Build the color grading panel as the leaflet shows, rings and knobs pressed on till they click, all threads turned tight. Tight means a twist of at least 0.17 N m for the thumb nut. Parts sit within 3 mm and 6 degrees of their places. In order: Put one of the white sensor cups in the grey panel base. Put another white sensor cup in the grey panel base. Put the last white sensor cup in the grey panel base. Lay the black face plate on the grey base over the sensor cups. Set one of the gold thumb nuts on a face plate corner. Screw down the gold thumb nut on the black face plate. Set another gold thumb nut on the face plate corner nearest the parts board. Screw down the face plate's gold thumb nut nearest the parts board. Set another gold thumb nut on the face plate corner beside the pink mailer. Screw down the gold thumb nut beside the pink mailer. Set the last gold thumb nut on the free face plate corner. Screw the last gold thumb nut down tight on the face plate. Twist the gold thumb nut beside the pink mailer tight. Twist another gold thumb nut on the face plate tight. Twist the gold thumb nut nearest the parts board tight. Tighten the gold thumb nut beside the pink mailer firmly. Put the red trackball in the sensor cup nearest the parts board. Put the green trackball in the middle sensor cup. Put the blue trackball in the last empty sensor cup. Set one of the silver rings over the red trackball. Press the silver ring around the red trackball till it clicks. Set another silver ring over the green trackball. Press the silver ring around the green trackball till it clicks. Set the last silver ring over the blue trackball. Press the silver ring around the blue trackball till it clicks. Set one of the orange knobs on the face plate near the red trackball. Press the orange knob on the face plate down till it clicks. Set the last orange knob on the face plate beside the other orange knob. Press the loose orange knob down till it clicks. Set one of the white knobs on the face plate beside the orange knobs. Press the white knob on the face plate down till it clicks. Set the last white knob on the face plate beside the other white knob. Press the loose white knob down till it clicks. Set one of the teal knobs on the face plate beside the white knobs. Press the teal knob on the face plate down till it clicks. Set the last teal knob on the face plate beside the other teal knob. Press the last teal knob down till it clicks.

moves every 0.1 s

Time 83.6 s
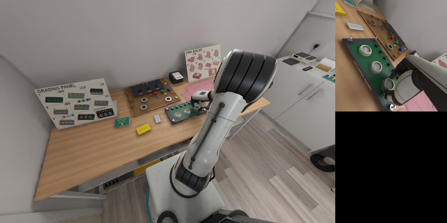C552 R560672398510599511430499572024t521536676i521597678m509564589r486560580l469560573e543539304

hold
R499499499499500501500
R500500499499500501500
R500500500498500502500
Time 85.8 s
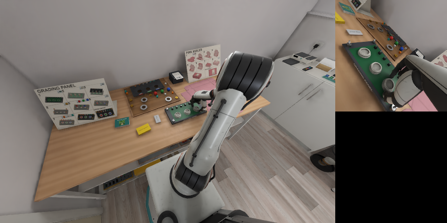C552 R560673398501600502430499572033t521529676i522605678m509562594r486558584l469558576e547542309

Rt501511499i501490499m500499506r500500504l501499504
Rt500499500i499500500m500500503r500500503l500500503
Ri499503500r500500503l500500502
Rt500494500i499504500
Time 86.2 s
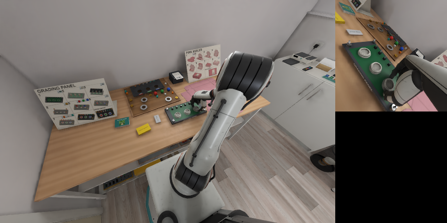C552 R560673398501600502430499572028t521532676i521602678m509561604r486557593l469556584e546542309

Rt500495500i500501500r500500501l501500501
R499500499
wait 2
Rt501500501
hold
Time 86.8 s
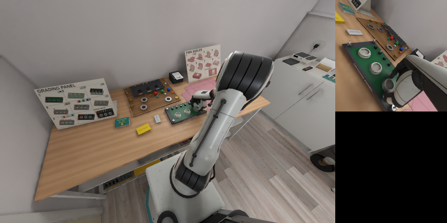C552 R560673398501600502430499572033t521528677i522603678m509562605r486557594l470556585e546542309

R498497500
R497492500t501501500
R494482502t500495499i500506500
R489471507500501500500t500489499i500512500
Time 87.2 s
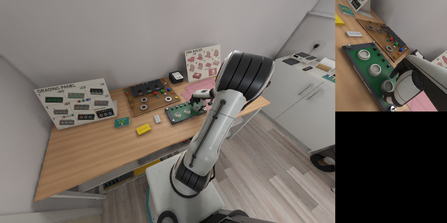C552 R558670398501600502430499572035t522527677i522605678m509562605r486557594l470556585e545541308

R480468514500502500500t500486500i500515500
R469473521500502500500
R461482526500503500500
R458489529500504501500
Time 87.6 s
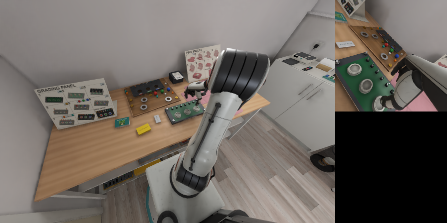C552 R546659407501600501433500574055t522514677i522619678m509562605r486557594l470556585e538539305

R457495529500503501500
R456497530501503501500
R456499529502503501500
R456500529501504501500
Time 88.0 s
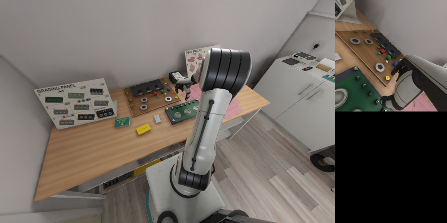C552 R528657420500600501437500577056t522514677i522620678m509562605r486557594l470556585e533540311

R457500529501504500500
R457500529502503500500
R457499529502503501500
R458499529502503501500
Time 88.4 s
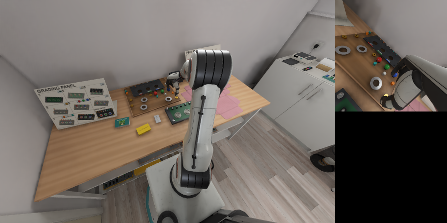C552 R509657433500600501441500581056t522514677i522620678m509562605r486557594l470556585e527544318

R457499529502504501500
R457500529502504501500
R457500529502503501500
R458500529501503500500
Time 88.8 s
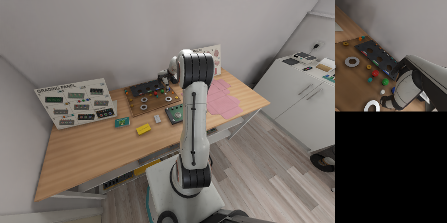C552 R490657446500600501445499583056t522514677i522620678m509562605r486557594l470556585e520550327

R458499529501504500500
R457500530502504501500
R457500530502503501500
R457501530502503501500
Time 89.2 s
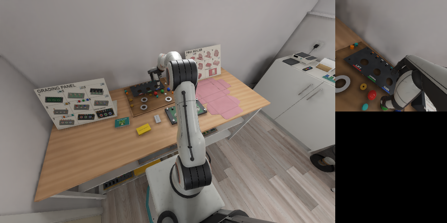C552 R471657459499600501449499586056t522514677i522620678m509562605r486557594l470556585e512560336

R458503529502503501500
R458506529502504501500
R462511527502504500500
R467518523502503500500
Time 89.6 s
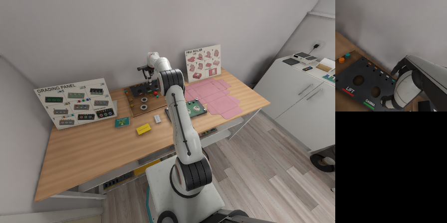C552 R453660471499600501454498589056t522514677i522620678m509562605r486557594l470556585e503576346

R478520516502503501500
R490517508
R498510503502502501500
R501505501
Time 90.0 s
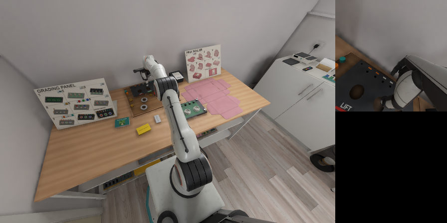C552 R446667476498600502457497590056t522514677i522620678m509562605r486557594l470556585e499585350

hold
hold
hold
hold
R501500499
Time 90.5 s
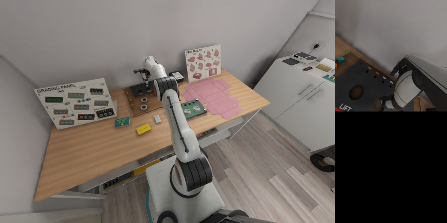C552 R447667476498600503457496590056t522514677i522620678m509562605r486557594l470556585e499585350

hold
R501504500
R502508500500499499500
R502513500
